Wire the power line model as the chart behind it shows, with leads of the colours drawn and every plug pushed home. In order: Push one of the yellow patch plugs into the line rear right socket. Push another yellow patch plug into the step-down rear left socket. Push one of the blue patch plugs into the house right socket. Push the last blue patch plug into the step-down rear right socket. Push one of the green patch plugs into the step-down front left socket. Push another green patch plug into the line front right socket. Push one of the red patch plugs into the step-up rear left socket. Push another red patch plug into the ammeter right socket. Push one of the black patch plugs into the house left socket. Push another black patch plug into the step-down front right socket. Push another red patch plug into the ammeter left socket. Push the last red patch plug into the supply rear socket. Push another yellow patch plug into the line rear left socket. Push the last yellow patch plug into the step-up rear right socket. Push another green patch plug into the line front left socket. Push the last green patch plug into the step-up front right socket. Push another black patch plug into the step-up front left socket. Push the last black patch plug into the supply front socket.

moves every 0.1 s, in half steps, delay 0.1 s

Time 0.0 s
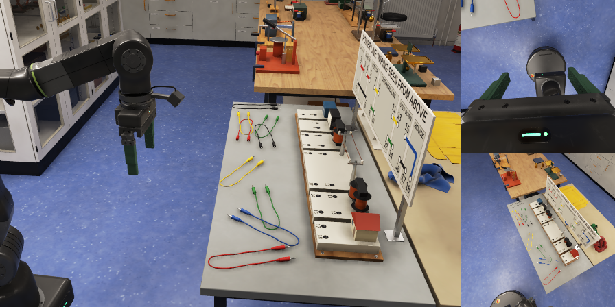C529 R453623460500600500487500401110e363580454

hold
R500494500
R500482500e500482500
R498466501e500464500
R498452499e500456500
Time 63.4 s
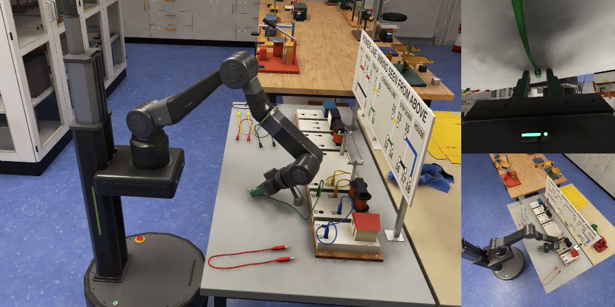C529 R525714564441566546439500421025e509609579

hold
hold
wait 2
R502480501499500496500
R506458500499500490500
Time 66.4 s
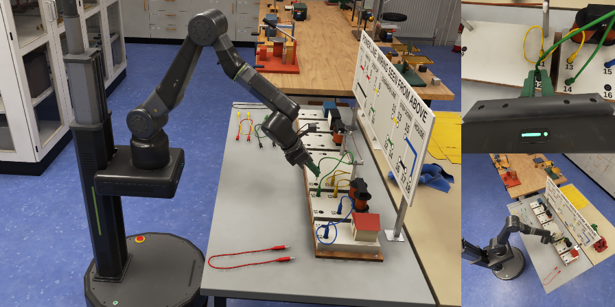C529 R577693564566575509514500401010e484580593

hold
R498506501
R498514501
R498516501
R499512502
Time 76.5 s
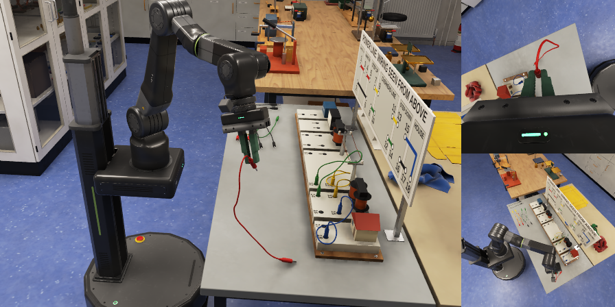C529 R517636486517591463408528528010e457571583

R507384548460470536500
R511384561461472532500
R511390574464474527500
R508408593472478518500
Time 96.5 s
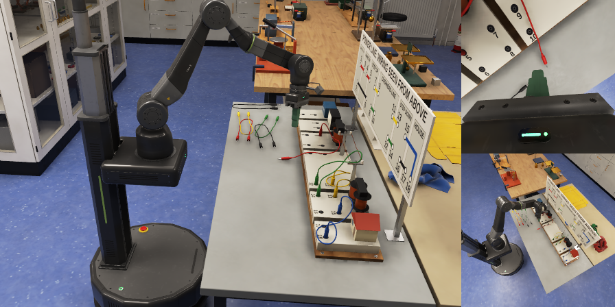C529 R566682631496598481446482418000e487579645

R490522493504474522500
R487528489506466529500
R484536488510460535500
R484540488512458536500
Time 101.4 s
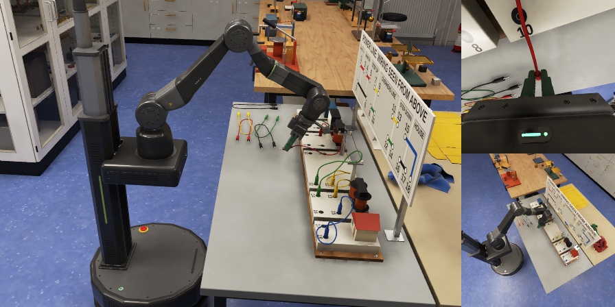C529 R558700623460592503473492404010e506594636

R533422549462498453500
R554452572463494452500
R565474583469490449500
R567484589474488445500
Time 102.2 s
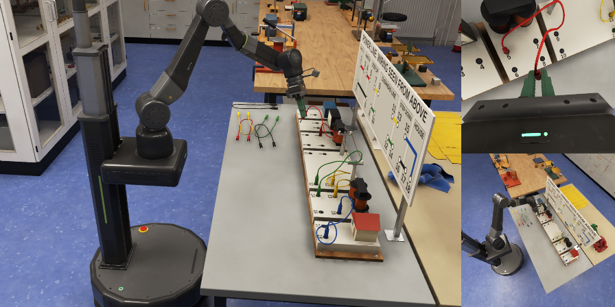C529 R580680652533587464465476410010e485580658

R580510598517484451500
R572526585519484463500
R551544556515488479500
R527554528
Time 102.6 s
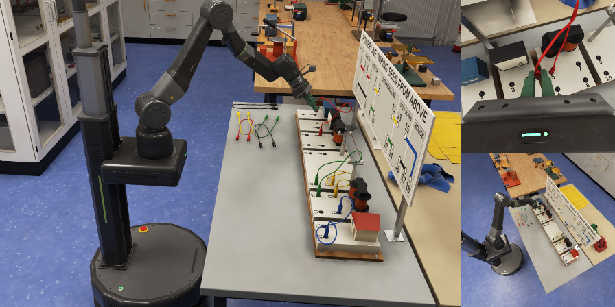C529 R597682673564573477470496405010e490585664

R510552507
R502544499
R499526496
hold
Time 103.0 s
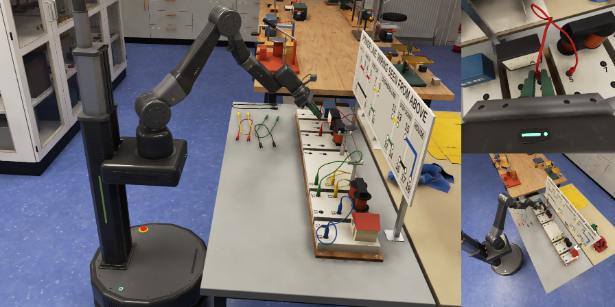C529 R600693677567571481472500404010e496591666

hold
hold
hold
hold
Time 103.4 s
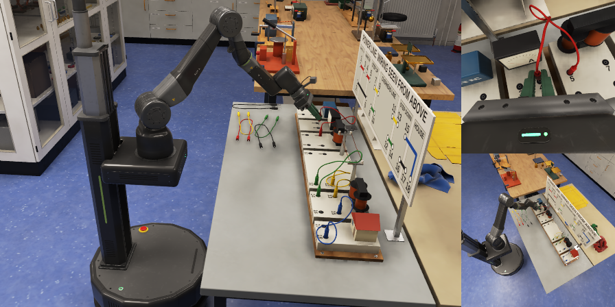C529 R600694677567571481472500404010e497592666

R499498496
hold
hold
hold
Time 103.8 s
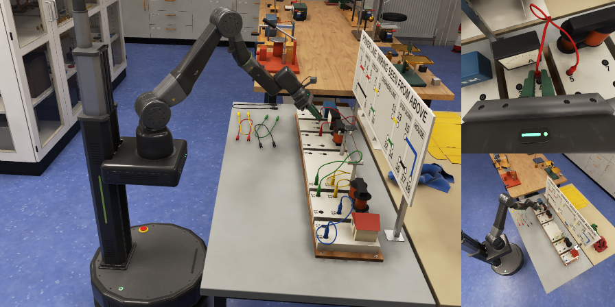C529 R601694677567571481472500404010e497592666

hold
R497506497
R497514497
R498516499
R498512499
R498508499
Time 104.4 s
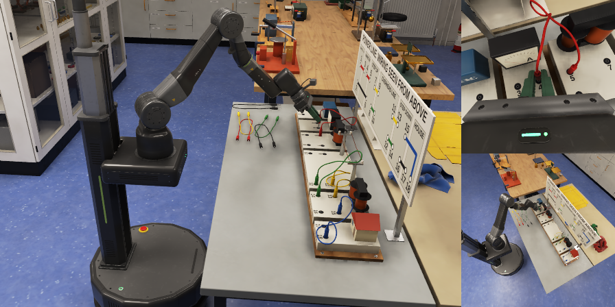C529 R600697676567571481472500404010e498593666

R498508499
R498508499
R499508498
R499510498
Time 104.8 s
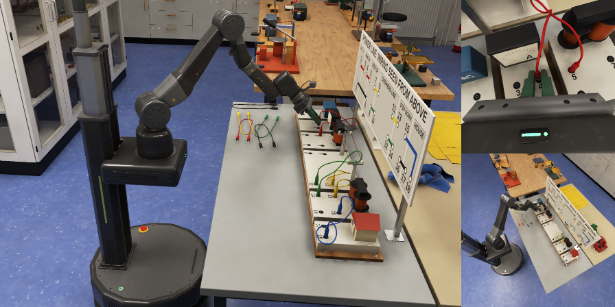C529 R600699677567571481472500404010e499594666

R499514498
R499518498501500502500
R499518498
R499520498501500502500
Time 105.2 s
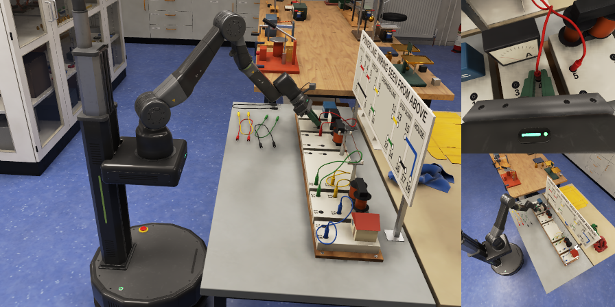C529 R600701677567572481472500404010e501595666

R499526498
R499524498
hold
hold
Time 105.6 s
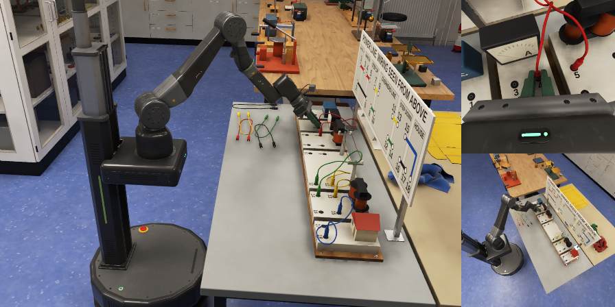C529 R600702677567571481472500404010e502596666

R499508498
R499500498501500504520
R499498498
hold
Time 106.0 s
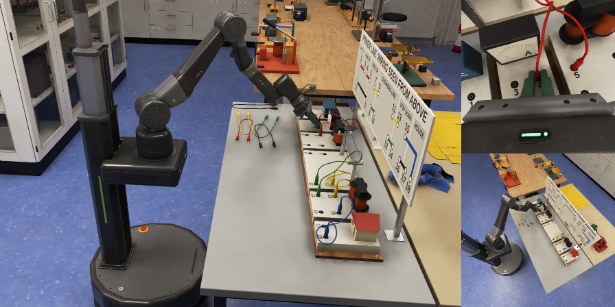C529 R600702677567572481472500404010e501596666

hold
hold
hold
R496494499
R488478501
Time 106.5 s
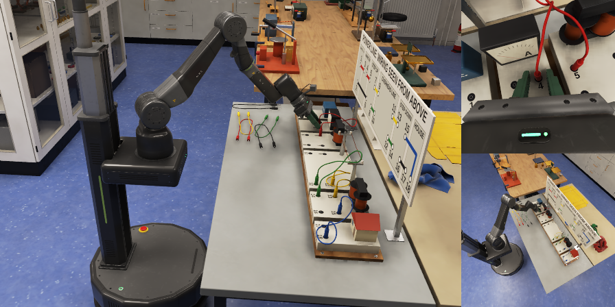C529 R601702677566572481472500404030e501596666

R478456502
R463428502502502499500
R451408497500500500500
R442396487492494500500
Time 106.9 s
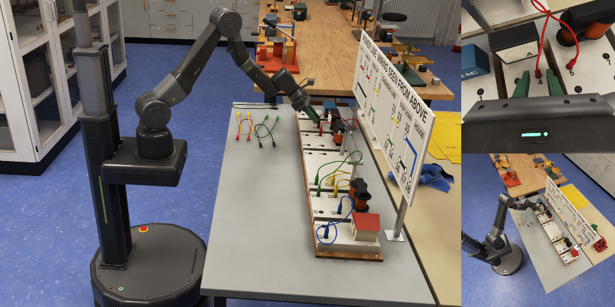C529 R596694677566572481472501404030e495590666

R432392474482488503500
R423396464469480509500
R413406458460472513500
R406428454455468519500
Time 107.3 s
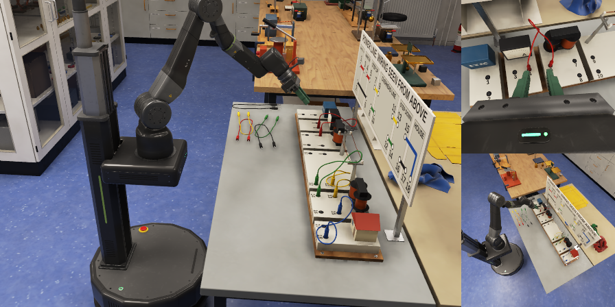C529 R580669672566572477484484403030e470572658

R401450451455468525500
R404478455454468530500
R413502458455470532500
R425524463458470535500
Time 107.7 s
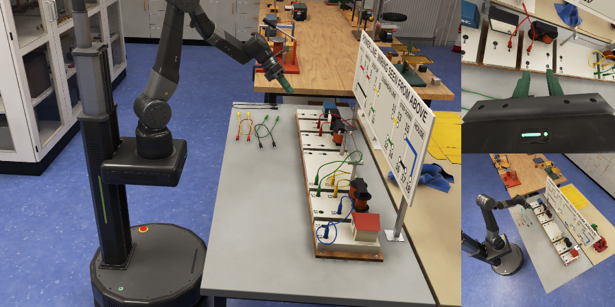C529 R562660664560574470509457410030e457567652

R437538468459472539500
R448546471460472541500
R456550477462472540500
R463552481464472541500
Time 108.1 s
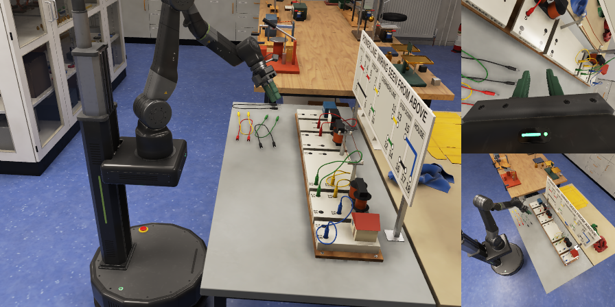C529 R549667657548578459541439432030e455566652

R468552484466472543500
R475552486466472543500
R478552488469472544500
R480554489469472546500
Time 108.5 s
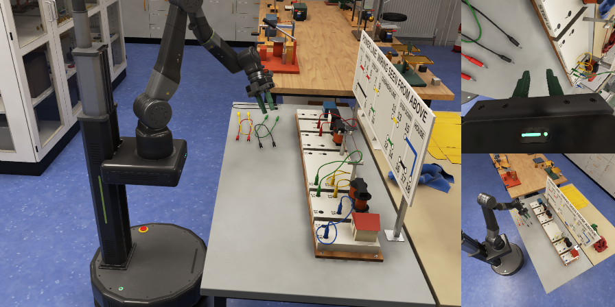C529 R542679654533578448571443459030e462569658

R483554490471472546500
R485552492471472546500
R485552492474474547500
R488550493476476546500
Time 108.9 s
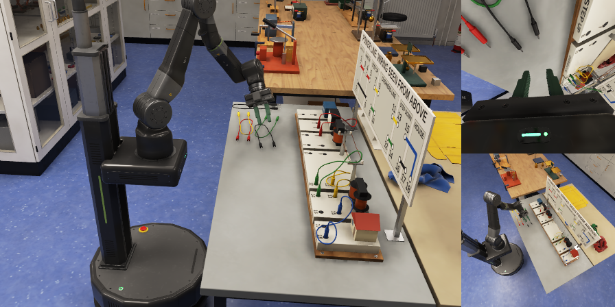C529 R538692652517574435595469490030e477579669

R490544495479478541500
R492532494484484532500
R493522496490488522500
R495510497495494512500
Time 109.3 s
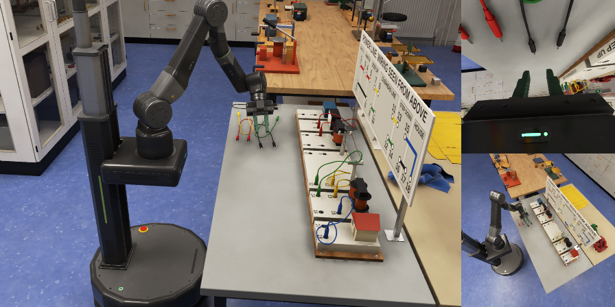C529 R536700651508568427600495506030e483585674

hold
hold
R498524499
R498546499
